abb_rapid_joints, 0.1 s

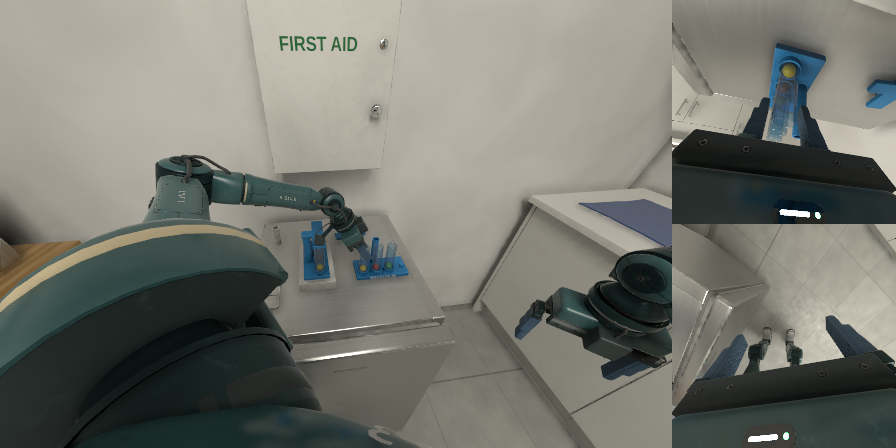R joints 65 11 -60 82 58 -106 40, 512 -32 1005, 8 2 -100, 30 -95 1, 110. L joints 85 83 -105 101 -85 41 -18, 471 404 951, 43 -27 -86, 53 85 0, 39. Torso joints 467. Base. Head 51 36. Camera 85 68 1411, 51 63 -58, 78 -63 0
T_ROB_R: MoveAbsJ [65.4,11.4,-59.7,82.1,57.6,-105.9,40.5], vmax, fine, tool0;
T_ROB_R: g_MoveTo 110.0;
T_ROB_L: MoveAbsJ [85.2,82.7,-105.2,101.1,-85.1,41.0,-18.0], vmax, fine, tool0;
T_ROB_L: g_MoveTo 39.3;
Set_torso [466.8];
Set_base [0.0,0.0,0.0];
Set_head [51.0,35.5];

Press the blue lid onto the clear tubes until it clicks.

T_ROB_R: MoveAbsJ [65.4,11.4,-59.7,82.0,57.6,-105.9,40.4], vmax, fine, tool0;
T_ROB_L: MoveAbsJ [87.8,83.9,-102.4,102.2,-84.7,46.2,-16.8], vmax, fine, tool0;
